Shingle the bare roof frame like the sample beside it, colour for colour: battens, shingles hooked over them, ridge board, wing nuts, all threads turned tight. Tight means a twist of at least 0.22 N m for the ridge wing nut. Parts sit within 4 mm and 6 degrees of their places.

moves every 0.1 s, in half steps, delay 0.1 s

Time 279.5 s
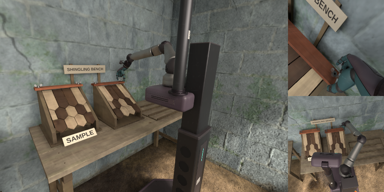C514 R444549593502600503417500555047t515504625i515589626m506544574r490540566l478539559e541476533

R506496502499476502500t500512500i500495500
R507496500500474500500i500495500
R507496500498474499500t501508499i501489498m500500499r500500499
R506494499497474500500t500501500i500498500m499500500r500500501
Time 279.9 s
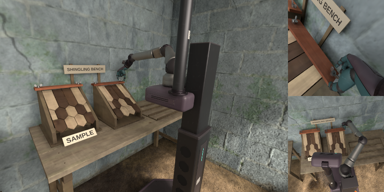C514 R445548593501600502408500539031t515515624i515578626m506544574r490540566l478539559e544484536

R506494502499476502500t501510499i501489499m500500499r500500499
R506496502499476502500t499499501i499505501m500500501r500500501
R506496502500474500500t500498500
R506496499497474500500m500500501
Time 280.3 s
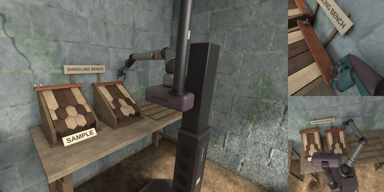C514 R446547594501600502404500526021t516521624i516571625m506543574r490540566l478539559e544488537

R506496499497474500500
R506496499499476502500
R504494501500476500500
R504494501500476500500
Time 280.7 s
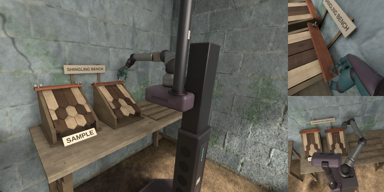C514 R447547594500600500401500510029t515516624i515577626m506543575r490540566l478539559e542492538

R504496501498480499500
R504498501500486500500
R505498506500492500500
R510498513
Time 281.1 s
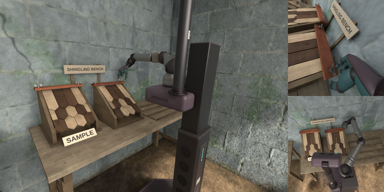C514 R447547595500600500400500497029t515516624i515577626m506543575r490540566l478539559e539495538

R523498520e492514504
R536498519e510514503
R546498505
R549498484
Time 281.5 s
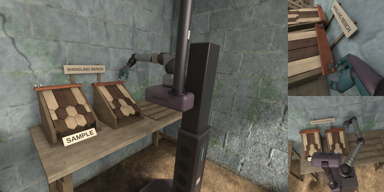C514 R450546598500600500400500496029t515516624i515577626m506543575r490540566l478539559e539497538

R536498462
R519498452
R495500446i501497499
R476500452
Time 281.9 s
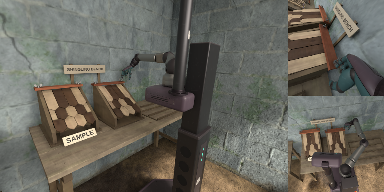C514 R457546594500600500400500496030t515516624i514580626m506543574r490540566l478539559e550494538

R457500468i502498500
R447500488
R450500513
R462500531
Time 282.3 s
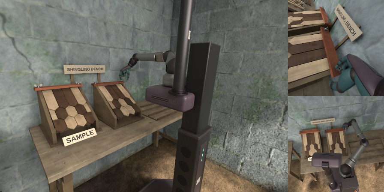C514 R452546588500600500400500496028t515516624i516574625m506543574r490540566l478539559e548493538

R483500542i500504500
R504500548i499505500
R529498541
R544498528i498503500
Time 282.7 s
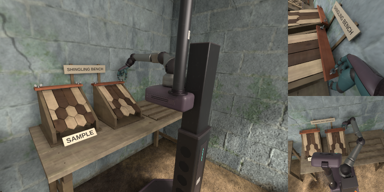C514 R447547596500600500400500496030t515516624i516578625m506543574r490540566l478539559e537496538

R552498504e545504503
R550498483i499498500
R537500463i500495500
R520498450i500493500
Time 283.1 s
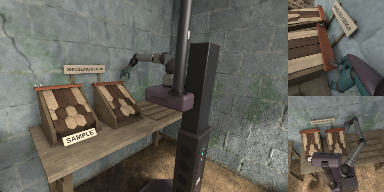C514 R456547597500600500400500496032t515516624i514583625m506543574r490540566l478539559e547495538

R495500446i501493500
R473500450i502494500
R454500468i502496500
R447500488
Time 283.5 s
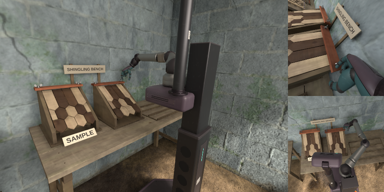C514 R455547589500600500400500497028t515516624i515575625m506543574r490540566l478539559e550493538

R450500513i501501501
R462500531i500504501
R483500542i500506501
R505500546i499507500
